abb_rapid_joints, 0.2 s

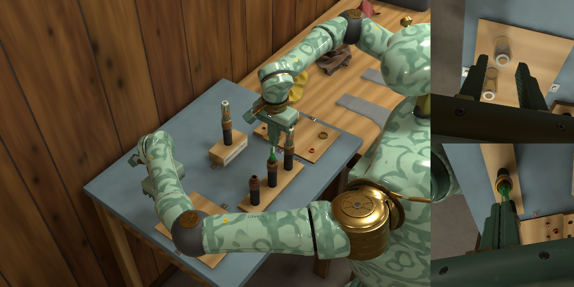R joints 106 14 -94 101 -114 105 -36, 415 -4 193, 1 0 -100, 100 -1 1, 0. L joints 86 39 -84 74 116 -105 67, 569 275 90, 0 0 -100, -2 -100 0, 36. Torso joints 351. Base. Camera -117 784 1097, 50 -52 -69, -77 -63 -8
T_ROB_R: MoveAbsJ [106.4,13.9,-94.3,101.0,-114.4,104.6,-35.9], vmax, fine, tool0;
T_ROB_R: g_MoveTo 0.1;
T_ROB_L: MoveAbsJ [85.9,39.0,-84.5,74.0,115.7,-105.0,66.8], vmax, fine, tool0;
T_ROB_L: g_MoveTo 35.8;
Set_torso [350.9];
Set_base [0.0,0.0,0.0];

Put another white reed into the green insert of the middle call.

T_ROB_R: MoveAbsJ [105.2,13.9,-94.9,101.2,-115.3,103.5,-35.2], vmax, fine, tool0;
T_ROB_R: g_MoveTo 0.2;
Set_base [0.0,0.1,0.0];
